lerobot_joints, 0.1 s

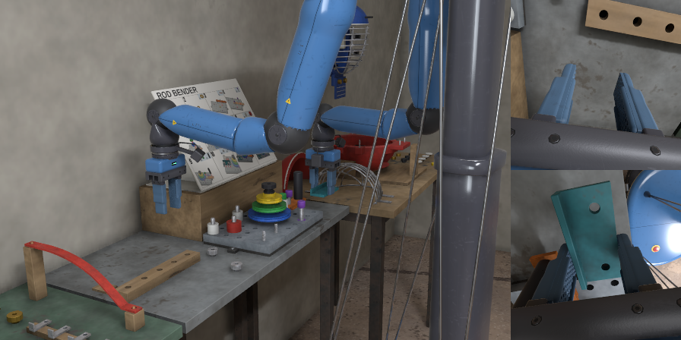R joints 5 -9 101 0 -92 -98, 378 -240 75, 0 1 -100, -100 -5 0, 46. L joints 9 12 88 0 -100 -3, 507 280 138, 0 0 -100, -10 100 0, 43. Torso joints 823. Base. Camera -472 1233 546, 58 -78 -23, -80 -59 -2
{"right_j1.pos": 4.9, "right_j2.pos": -9.1, "right_j3.pos": 101.4, "right_j4.pos": 0.3, "right_j5.pos": -92.2, "right_j6.pos": -97.6, "right_grip.pos": 48, "left_j1.pos": 8.7, "left_j2.pos": 12.1, "left_j3.pos": 88.4, "left_j4.pos": 0.0, "left_j5.pos": -100.5, "left_j6.pos": -3.1, "left_grip.pos": 46, "t1.pos": 822.5, "forward.pos": 0.0, "left.pos": 0.0, "turn_left.pos": 0.0}

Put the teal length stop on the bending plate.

{"right_j1.pos": -2.5, "right_j2.pos": -11.4, "right_j3.pos": 109.0, "right_j4.pos": 0.4, "right_j5.pos": -97.6, "right_j6.pos": -90.9, "right_grip.pos": 38, "left_j1.pos": 8.7, "left_j2.pos": 12.1, "left_j3.pos": 88.4, "left_j4.pos": 0.0, "left_j5.pos": -100.4, "left_j6.pos": -3.1, "left_grip.pos": 46, "t1.pos": 822.5, "forward.pos": 0.0, "left.pos": -0.1, "turn_left.pos": 0.0}
